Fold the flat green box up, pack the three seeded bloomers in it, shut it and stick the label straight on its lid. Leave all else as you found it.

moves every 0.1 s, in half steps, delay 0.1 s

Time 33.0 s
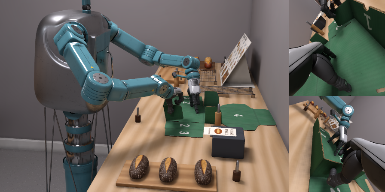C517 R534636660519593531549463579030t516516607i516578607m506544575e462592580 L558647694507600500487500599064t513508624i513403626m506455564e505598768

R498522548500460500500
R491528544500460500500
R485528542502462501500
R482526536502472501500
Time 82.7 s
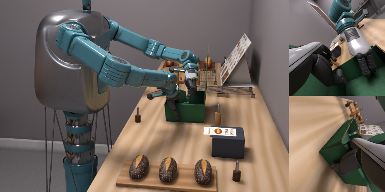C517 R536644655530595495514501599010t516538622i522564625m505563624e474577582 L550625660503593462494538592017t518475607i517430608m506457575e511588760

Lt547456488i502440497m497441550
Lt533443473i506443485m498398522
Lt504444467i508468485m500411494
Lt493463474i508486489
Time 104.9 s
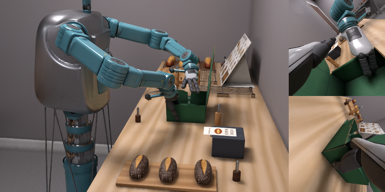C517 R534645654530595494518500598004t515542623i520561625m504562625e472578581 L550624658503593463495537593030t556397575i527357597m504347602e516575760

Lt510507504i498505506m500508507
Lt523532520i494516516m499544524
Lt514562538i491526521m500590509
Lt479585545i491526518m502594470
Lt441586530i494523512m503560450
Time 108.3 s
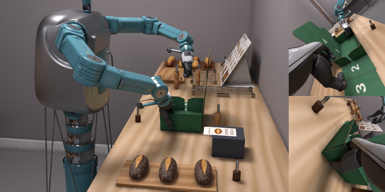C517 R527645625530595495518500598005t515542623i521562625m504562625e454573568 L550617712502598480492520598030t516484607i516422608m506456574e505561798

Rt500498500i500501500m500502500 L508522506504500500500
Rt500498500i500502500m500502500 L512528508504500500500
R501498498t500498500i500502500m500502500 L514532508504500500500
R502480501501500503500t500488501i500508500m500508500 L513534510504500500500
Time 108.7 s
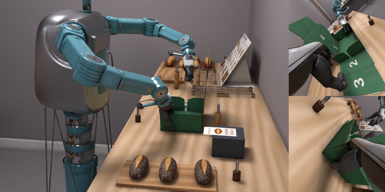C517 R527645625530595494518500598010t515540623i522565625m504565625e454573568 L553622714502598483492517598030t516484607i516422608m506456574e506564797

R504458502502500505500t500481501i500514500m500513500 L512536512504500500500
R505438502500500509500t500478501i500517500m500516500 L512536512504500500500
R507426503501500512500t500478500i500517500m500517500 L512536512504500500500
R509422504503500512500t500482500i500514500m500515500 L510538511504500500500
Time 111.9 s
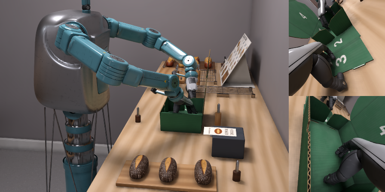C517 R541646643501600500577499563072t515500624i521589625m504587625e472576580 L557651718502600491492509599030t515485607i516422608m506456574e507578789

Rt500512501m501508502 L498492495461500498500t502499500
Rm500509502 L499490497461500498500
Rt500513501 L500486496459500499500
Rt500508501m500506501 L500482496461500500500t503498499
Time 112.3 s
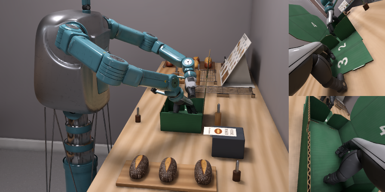C517 R541646643501600500577499563073t515501624i521590625m504587625e472576580 L556648718504594466492534594031t515486608i516422608m506456574e501587794

Ri500497500m500502500 L498478495466500498500t503497499e472542503
Rt500511500i500494500m500499500 L500478491470500498500e476538500
Rt501515500i500492500m500499500 L498480486t503497499e486524498
Rt501515501 L497480479t503496499
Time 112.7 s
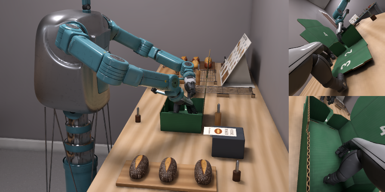C517 R541646643501600500577499563073t515499624i520589625m504586624e473576580 L557643718506584446493554584031t515485607i516422608m506456574e496593794

Rt501514501 L494474469505500502500
Rt501511501i501496501m500502501 L493470457516500503500t502497499
Rt501509501i501497501 L491470448521502503500
Rt501508501i501498501m500503501 L491480448521502503500t502497499
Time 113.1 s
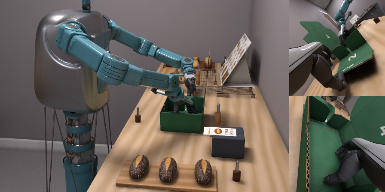C517 R541646643501600500577499563072t514499624i520588625m504585625e473576581 L556636715506588453493547588029t516484607i516422608m506456574e499587796

Rt501507501i501499500 L497502479512500503500
Ri501498500 L500522513505500502500t501500500
Rt501508501 L505538527512500503500
L505542518523500502500t501502501
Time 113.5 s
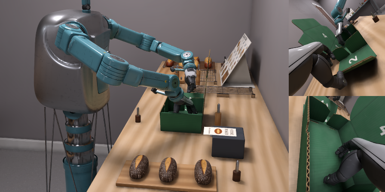C517 R541646643501600501577499563072t515500624i520588625m504585625e473576580 L556636715504592462492539592027t517482606i516422608m506456574e500584796

L507544514528500502500t500502501
L507546514525500503500t499502501
L505542509
L504536502504500500500t499501500e504506491
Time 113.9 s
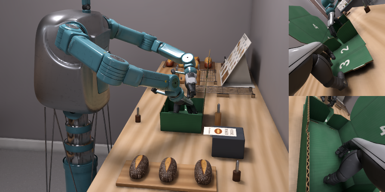C517 R541646643501600500577499563072t515500624i520589625m504586625e473576581 L556646718502598478492522597029t517484607i516422608m506456574e503584793

L503522499t499500500
hold
hold
hold
hold
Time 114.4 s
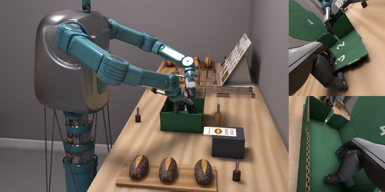C517 R541646643501600500577499563072t515500624i520589625m504586625e473576580 L556649718503598479492521597030t516484607i516422608m506456574e503584792

hold
L505504498
hold
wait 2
L500502487t501496499i501505500
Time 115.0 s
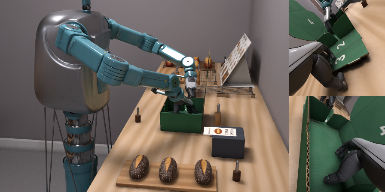C517 R541646643501600500577499563072t515500624i520589625m504586625e473576580 L557649718503598479492521597030t516484607i516422608m506456574e503584792

L497502477
L496500474t501494500i501505500
L498498479t500496500i500505500
L499490488i500505500
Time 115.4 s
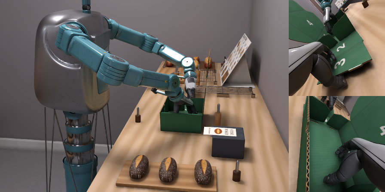C517 R541646643501600500577499563072t515500624i520589625m504586625e473576580 L555649714503598479492521597021t517478607i517428608m506456574e504584790

L500482496497502501500i500505500
L501480498497504501500t500503500i501505500
L499482497497506501500t500504500i501505500
L500482496497506501500i501505500
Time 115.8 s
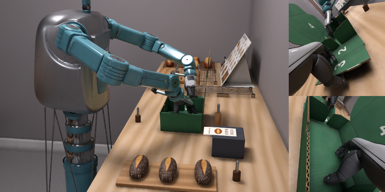C517 R541646643501600500577499563072t515500624i520589625m504586625e473576580 L555645713502597477495523597019t516480607i518435608m506456574e504583791

L501482494496504500500i500505500
L500484491496504500500i500505500
L498486490497504501500i500505500
L499486488497506501500i501505500
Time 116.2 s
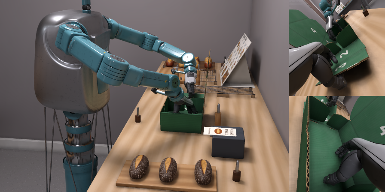C517 R541646643501600500577499563072t515500624i520589625m504586625e473576580 L554641712501597475498525597018t516482607i518440608m506456574e504582791

L499488488497506501500i501505500
L500490487498504499500i501505500
L500492487498504499500i500505500
L500496489t500497500i500501499
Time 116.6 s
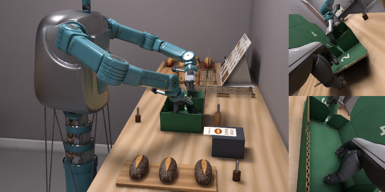C517 R541646643501600500577499563072t515500624i520589625m504586625e473576580 L553638709501596473502527596015t516482607i519446608m506456574e505582790

L502498495t501492498i501504496m500500498
L502488496502500501500t501487496i502509493m500500497
L499474493506502501500t501485495i502511492m500500497e511470500
L497460483513502500500t501490497i501507496m500500497e519456493
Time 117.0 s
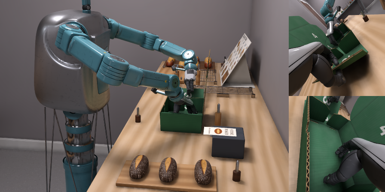C517 R541646643501600500577499563072t515500624i520589625m504586625e473576580 L553635708500597474503526597000t517470604i521454602m506456572e506579790

L497452472520502500500t502487496i502511496m500500497
L496452465522502499500t502488495i502513494m500500497
L497454459521502498500t502488494i503514491m500500497
L495460454520502500500t502488492i503514488m500500497
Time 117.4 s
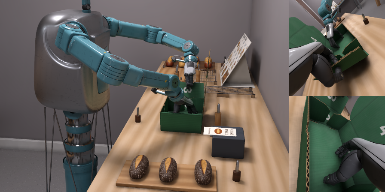C517 R541646643501600501577499563072t515500624i521589625m504586625e473576581 L551625702501599489505511599000t517467607i520453607m506456568e511569785

L495464449520502500500m500500497
L494472445521502498500m500500497
L493474442521502498500e523460434
L495482449516502499500e518466442
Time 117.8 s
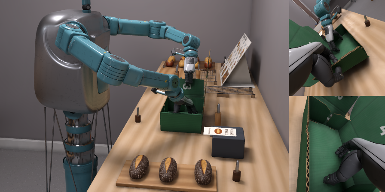C517 R541646643501600500577499563072t515500624i521589625m504585625e473576581 L549620691501600504507496600000t517467607i520453607m506455566e516562773

Re499508502 L498488462512502499500i504515487m500500497e509480456
L500492480e504490477
Le501494494
hold
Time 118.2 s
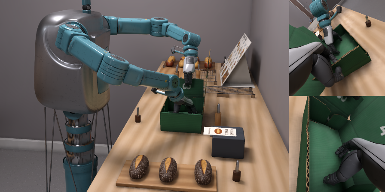C517 R541646643501600501577499563072t515500624i521588625m504585625e473575580 L548619686502600509508491599000t517467607i520453607m506454566e518559767

hold
L503498499t501492494i503513491
Lt502495502i499501506m500503509
Lt501515515i498475519m499497534
Lt498534516i500449518m497463556
Lt498540510i500450509m496440547
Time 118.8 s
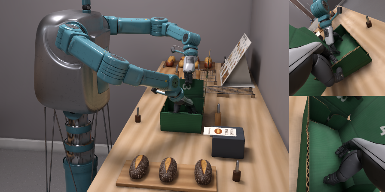C517 R541646643501600500577499563072t515500624i521589625m504586625e473575581 L548618686502600508507492599012t518475618i517440622m507457589e518559767

L503508499t498525502i504471499m498446523
Lt500512498i503486496m502471503
Lt500509498m502489500
Lt500508498m501495500
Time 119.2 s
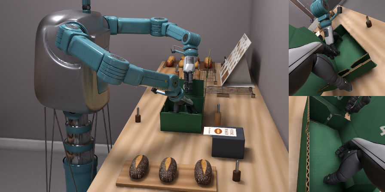C517 R541646643501600500577499563072t515500624i521589625m504586625e473575581 L548618686502600509507491599096t515509624i521398626m503397625e518559767

Lt500503499
L505500504t500490502i500501500m500503500
L507494523496498500500t500483503i500506500m500510500
L512488547491498500500t500482502i500508500m500511500
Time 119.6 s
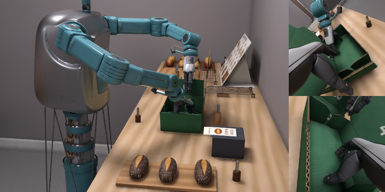C517 R541646643501600500577499563072t515500624i521589625m504586625e473575581 L549618687502600508507492599095t515509623i521401626m504396626e517559769

L517486569488496501500t500486501i500507499m500511500
L519486583488496503500t500490500i500508499m500512500e475504579
L520494591486496502500t500495500i500509500m500511500e470508581
L520500591486496502500t500496500i501500500m500500499e465514576
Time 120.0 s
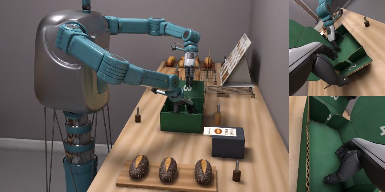C517 R541646643501600500577499563072t515500624i521589625m504586625e473575581 L551615703501600499504501600065t515492625i521411626m504411626e512561786

L520508592486496502500t500486499i500506500m500502500e461520570
L519512588487496500500t500502500i500499500m500501500e465520559
L519512570489496500500t500493499i500508499m500507499
L513508548493498501500t500506500i500501500m500503500
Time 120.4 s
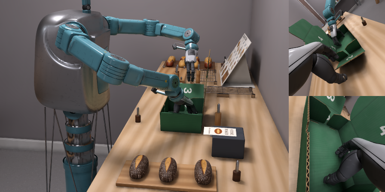C517 R541646643501600500577499563072t515500624i520589625m504586625e473575581 L555616721501599488501512599056t515486625i521415626m504415625e505565798

L509506524m500501500
hold
L503502499
hold
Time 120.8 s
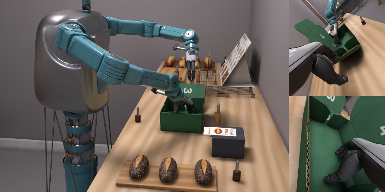C517 R541646643501600500577499563072t515500624i520589625m504586625e473575581 L556616726501599486501514599058t515490625i521417626m504417625e503566800

hold
Le498516499
Le497530497
Le495538496
Le494540493
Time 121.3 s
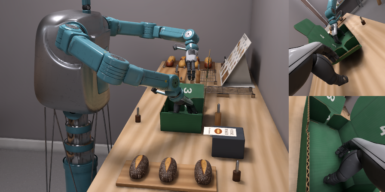C517 R541646643501600500577499563072t515500624i520589625m504586625e473575581 L556616726501599486501514599058t515490625i521417626m504417625e503571799

Le495542491
L503502497e494540489
Ri500497500 Le495540487
Le494540484
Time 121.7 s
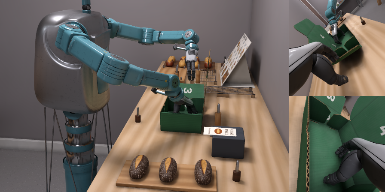C517 R541646643501600500577499563072t515500624i520589625m504586625e473575581 L556616726501599486501514599058t515490625i521417626m504417625e502579797

Le495534487
hold
hold
L504504500
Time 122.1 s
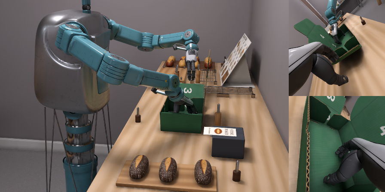C517 R541646643501600500577499563072t515500624i520589625m504585624e473575581 L556616726501599486501514599058t515490625i521417626m504417625e501584795

L500516509493500501500
L496532518485498500500
Ri501498501 L496550518478498501500
Rt501507501 L495562506475500502500
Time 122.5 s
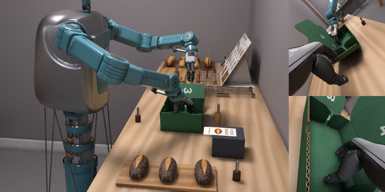C517 R541646643501600500577499563072t515500624i520589625m504586624e473575581 L555621728501598479500521598058t515490625i521417626m504417625e497588798

L489552480478504501500
Rt501509500i501497500 L485532456480506500500
Rt501511500i500495500m500501500 L484516444482508501500
Rt501512500 L481508441485508500500
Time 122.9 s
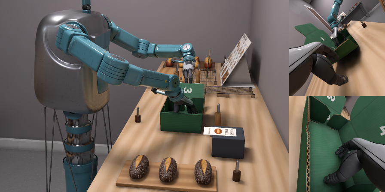C517 R541646643501600501577499563072t515500624i520589625m504586625e473575580 L552629722500593463503537593058t515490625i521417626m504417625e494596795

Rt501510501i500496500 L481502441485508500500
Rt501508501i501497500m500502501 L481500441485508500500
Rt501507501 L481502441487508500500
Rt501506501i501498501 L481502441486508502500e503516473
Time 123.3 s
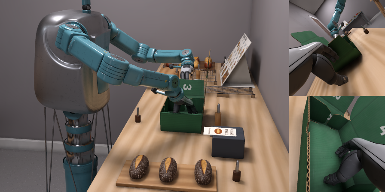C517 R541646643501600501577499563072t515500624i520589625m504586624e473575580 L547629710498588453508547588058t515490625i521417626m504417625e494601789

Rt500505501i501499501m500503501 L482502443482512501500
L484504449479516502500
L485506451484516501500m500499501
Rt501508501i500498500m500502501 L486504450488512501500
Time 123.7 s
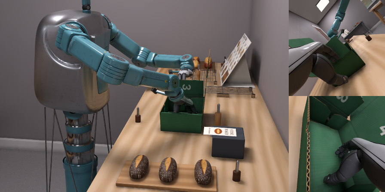C517 R541646643501600501577499563072t515500624i521588626m504586625e473575580 L543629698492581442516559580057t515490625i521418626m504417625e495604781

Rt501510501i500496500 L486502448501506498500
Rt501511501m500501501 L484500442512500497500i501496500m500499500
Rm500501500 L484508442523492493500i501495500m500498500
L487512450527488488500i500499500m500497500
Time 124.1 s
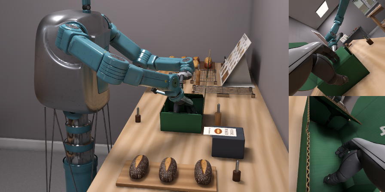C517 R541646643501600501577499563072t515500624i520588625m504586625e473575581 L539629687492583444519556580057t515490625i521417626m504419625e497604777

Rt501510500 L492512465531488485500m500497500e519474506
L497510479532490484500
Rt501509501m500501501 L497512488532492482500
Rt501508501i501497500 L498514490531494479500m500501501
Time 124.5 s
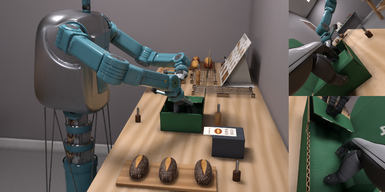C517 R541646643501600501577499563072t515500624i520589625m504586624e473575580 L537631681505593464517535592059t515490625i521416626m504415625e501599777

Rt501506501i501498500m500502501 L499514493523494482500i500501500
L501510494516496485500m500501500
Rt501505501i501499501
hold
